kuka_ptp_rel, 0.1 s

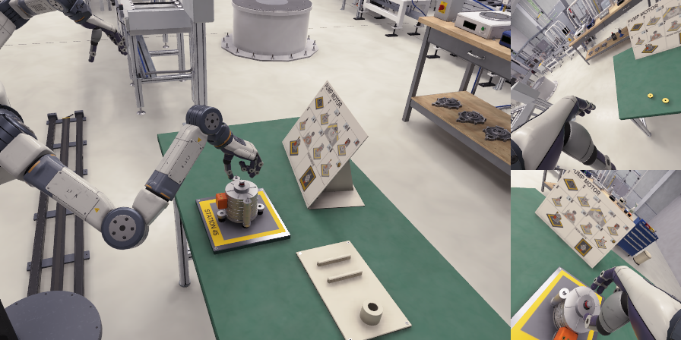R joints 32 54 0 100 40 -95 28, 555 -505 1031, 1 1 -100, 90 -43 1, 44, tips 15 17 124, 24 76 126, 6 76 126, -10 40 66, -21 39 59. L joints 116 34 -79 110 83 -98 74, 496 85 1226, 0 0 -100, -100 0 0, 96, tips 15 12 123, 21 -106 124, 4 -106 125, -13 -107 122, -28 -104 102. Torso joints 693. Camera -127 -1220 1714, 60 58 -56, 71 -70 4

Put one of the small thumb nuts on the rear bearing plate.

R: PTP_REL {A1 0.40, A2 -1.52, A3 -1.63, A4 1.75, A5 -0.49, A6 -0.43, A7 0.74}
R: GRIP(36.9)
R: SET_thumb({thumb_x 0.5, thumb_y 4.3, thumb_z -0.5})
R: SET_index({index_x -0.5, index_y -1.8, index_z -0.5})
R: SET_middle({middle_x 0.0, middle_y -1.9, middle_z -0.5})
R: SET_ring({ring_x 0.0, ring_y 0.0, ring_z -1.0})
L: PTP_REL {A1 -0.02, A2 -0.02, A3 -0.02, A4 -0.06, A5 -0.02, A6 0.02, A7 -0.04}
